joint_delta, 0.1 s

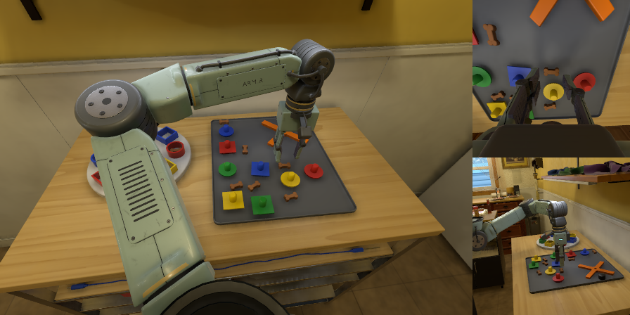R joints -30 107 80 107 -109 -94 -73, 641 -206 936, 0 0 -100, -10 -99 0, 43. Torso joints 616. Base. Head -7 45. Camera 236 -10 1347, 70 -9 -71, -13 -99 0

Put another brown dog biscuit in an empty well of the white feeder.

R499497502502503503500500 B500500500
